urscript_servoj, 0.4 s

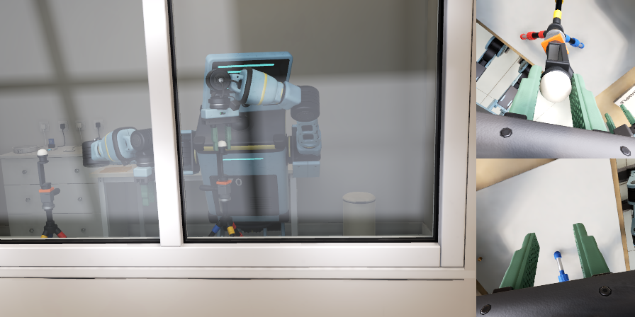R joints 131 62 -81 120 -78 103 -24, 433 -288 217, 0 -1 -100, -99 10 0, 38. L joints 158 4 -90 69 123 -105 99, 472 -23 402, 1 1 -100, 49 -87 0, 31. Torso joints 328. Base. Camera 2051 221 643, -98 -12 -17, -11 99 -4
servoj([2.2849, 1.0741, -1.4060, 2.0957, -1.3618, 1.7984, -0.4160]) # right
rq_move(167) # right
servoj([2.7642, 0.0620, -1.5622, 1.2048, 2.1442, -1.8284, 1.7299]) # left
rq_move(184) # left
set_torso([0.328])
set_base([0.000, 0.000, 0.0000])

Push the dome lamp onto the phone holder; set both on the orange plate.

servoj([2.2867, 1.0739, -1.4051, 2.0953, -1.3608, 1.7998, -0.4158]) # right
servoj([2.6795, 0.0531, -1.4273, 1.1990, 2.0363, -1.9108, 0.8990]) # left
rq_move(190) # left
set_torso([0.327])
set_base([0.000, 0.000, -0.0002])
